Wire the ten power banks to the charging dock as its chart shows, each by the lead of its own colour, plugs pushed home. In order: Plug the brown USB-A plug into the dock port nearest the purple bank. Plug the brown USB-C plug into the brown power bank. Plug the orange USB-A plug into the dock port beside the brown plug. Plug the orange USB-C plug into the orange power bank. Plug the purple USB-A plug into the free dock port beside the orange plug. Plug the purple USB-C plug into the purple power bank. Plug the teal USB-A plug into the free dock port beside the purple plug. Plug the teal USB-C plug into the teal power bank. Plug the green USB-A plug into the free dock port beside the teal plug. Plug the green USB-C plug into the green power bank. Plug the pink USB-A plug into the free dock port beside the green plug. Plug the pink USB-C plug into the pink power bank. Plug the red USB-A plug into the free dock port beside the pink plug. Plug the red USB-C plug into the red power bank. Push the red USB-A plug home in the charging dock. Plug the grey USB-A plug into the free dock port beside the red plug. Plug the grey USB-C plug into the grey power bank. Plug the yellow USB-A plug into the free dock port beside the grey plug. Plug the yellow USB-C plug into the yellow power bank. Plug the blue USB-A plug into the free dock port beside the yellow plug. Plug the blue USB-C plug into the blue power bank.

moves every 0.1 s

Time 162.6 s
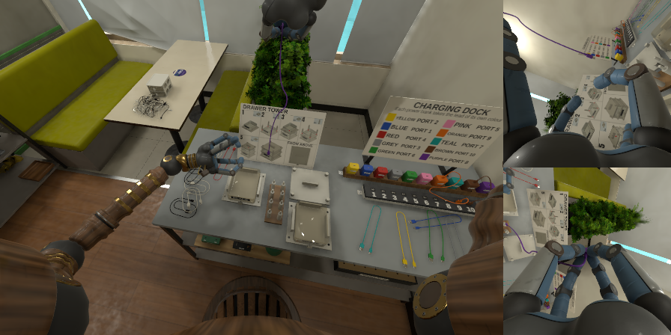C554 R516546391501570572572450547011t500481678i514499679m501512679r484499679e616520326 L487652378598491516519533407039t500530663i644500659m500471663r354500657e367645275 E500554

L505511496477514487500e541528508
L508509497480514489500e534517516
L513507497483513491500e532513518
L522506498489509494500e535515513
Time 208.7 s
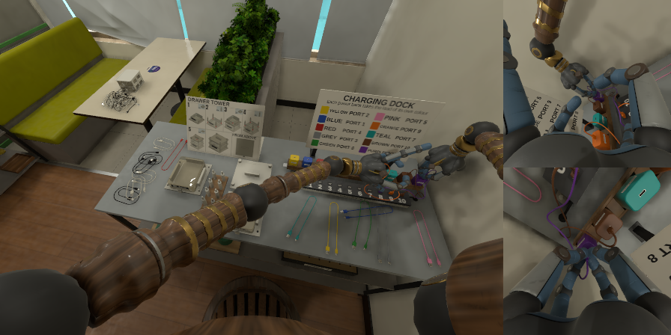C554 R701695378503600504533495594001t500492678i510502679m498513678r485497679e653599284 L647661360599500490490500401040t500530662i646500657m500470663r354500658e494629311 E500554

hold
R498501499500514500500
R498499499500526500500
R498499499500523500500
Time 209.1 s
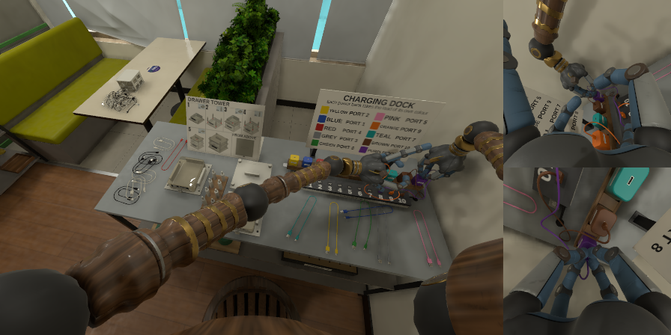C554 R701694378503600503550495587002t500492678i510502679m498513678r485498679e653599284 L647661360599500490490500401040t500530662i646500657m500470663r354500658e494629311 E500554

R498499499500515500500
R498500498500510500500
R498501498500508500500
R498502499
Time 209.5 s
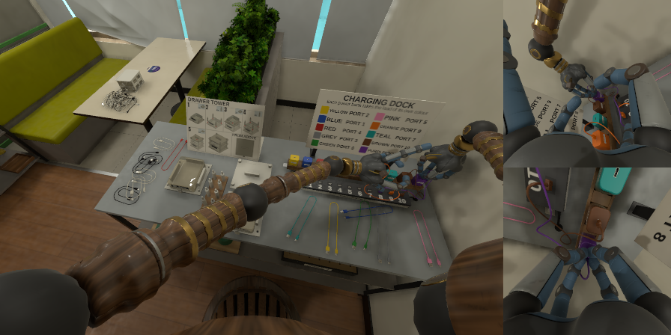C554 R701695379504600503565495576002t500492678i510501679m500513678r485498679e652600285 L647661360599500490490500401040t500530662i646500657m500470663r354500658e494629311 E500554

R498503499
R498503498500501501500
hold
hold
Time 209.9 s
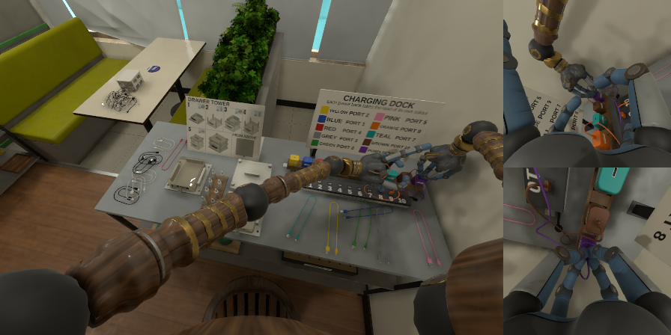C554 R701695379504600503566496575002t500492678i510501679m500513678r485498679e652600285 L647661360599500490490500401040t500530662i646500657m500470663r354500658e494629311 E500554

R498502499500497500500
R499500498500494500500
R499498498500491500500e499496508
R498496498500490500500
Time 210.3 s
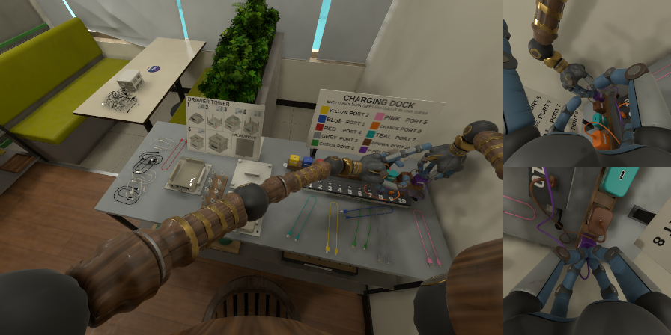C554 R701694379504600503559496581002t500492678i510501679m499513678r485498679e652599285 L647661360599500490490500401040t500530662i646500657m500470663r354500658e494629311 E500554

R498491498500491500500
R498487498500493500500
R498485498500496500500
R498487498
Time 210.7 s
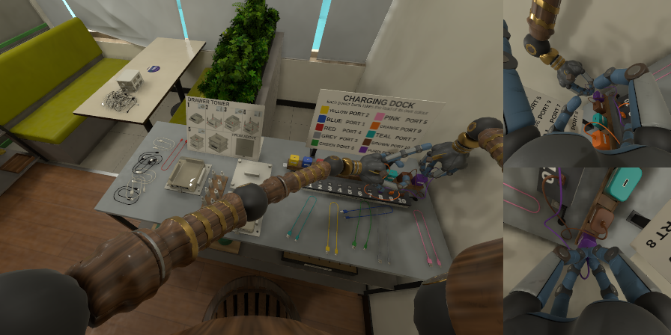C554 R701690378503600503550496586002t500492678i510501679m499513678r485497679e654597283 L647661359599500490490500401040t500530662i646500657m500470663r354500658e493629311 E500554

R499492499
hold
hold
hold
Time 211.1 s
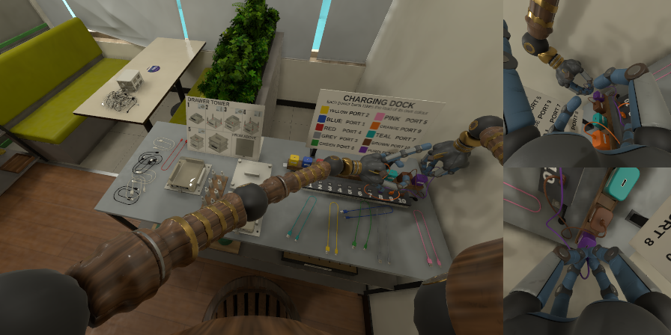C554 R701689378503600503550496586002t500492678i510501679m499513678r485497679e654596283 L647661359599500490490500401040t500530662i646500657m500470663r354500658e493629311 E500554

hold
R498501496505497495500
R497505495510495490500
R496509494511497488500
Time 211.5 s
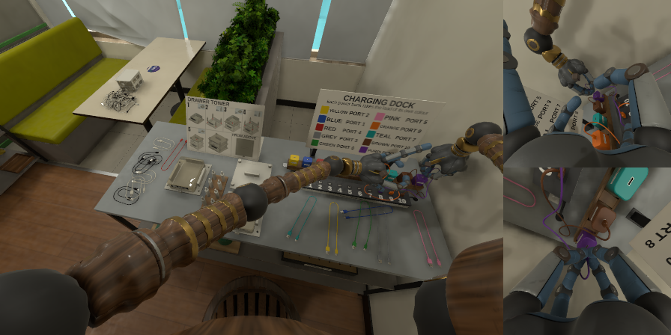C554 R701691378513598512546483587002t500492678i510501679m499513678r485497679e657598274 L647661359599500490490500401040t500530662i646500657m500470663r354500658e493629311 E500554

R495511496510498489500
R495509498506499493500
R497505499
R497502499
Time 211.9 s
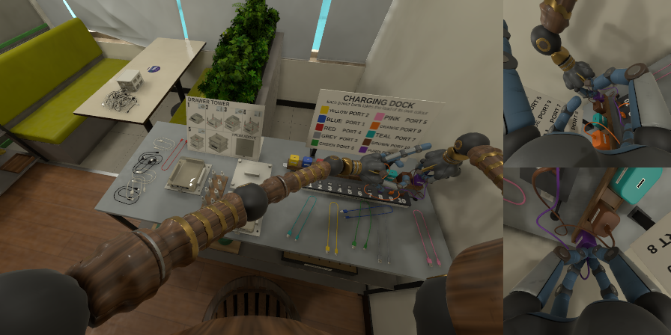C554 R700694378521596519543474586002t500492678i510501679m499513678r485497679e657603266 L647661360599500490490500401040t500530662i646500657m500470663r354500658e493629311 E500554

R496501498
R496500498500500501500e499499506
R497500498499500503500
R500500500496500506500
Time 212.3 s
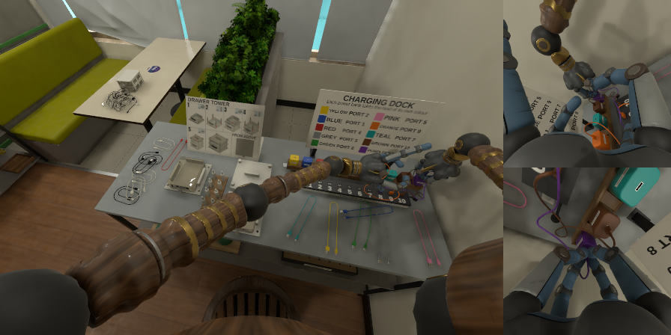C554 R699695377518597518544476587002t500492678i510502679m499513678r485497679e658602266 L647661360599500490490500401040t500530662i646500657m500470663r354500658e493629311 E500554

R502501501494501508500
R502501502494501509500
R502502501494500508500
R502503500496500506500
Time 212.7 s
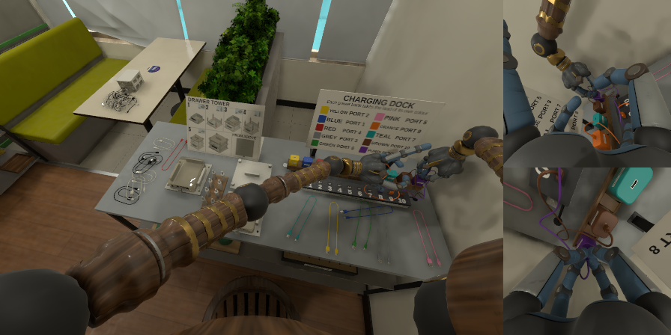C554 R701695378506599509547489588001t500492678i510502679m499513678r485497679e655600277 L647661360599500490490500401040t500530662i646500657m500470663r354500658e494629311 E500554

R501504500498500505500
R501504499
hold
hold
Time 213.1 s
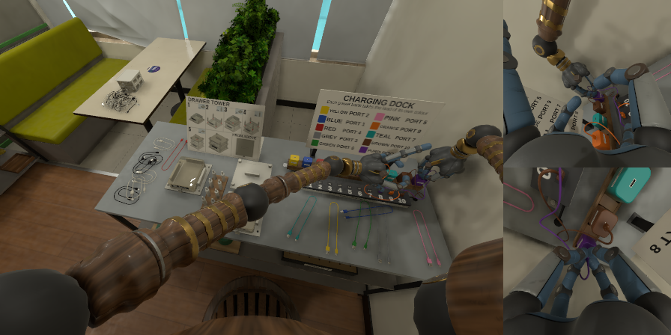C554 R701695378503600508547491588001t500492678i510502679m499513678r485497679e654600281 L648661360599500490490500401040t500530662i646500657m500470663r354500658e494629311 E500554

hold
R498504499499500499500
R498505499
R498507499
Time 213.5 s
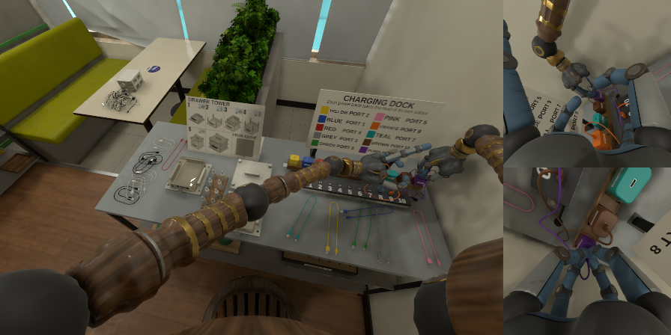C554 R701695379504600508547491588001t500492678i510502679m499513678r485497679e654600281 L648661360599500490490500401040t500530662i646500657m500470663r354500658e494629311 E500554

R498508498
R499508498
R499506498
hold
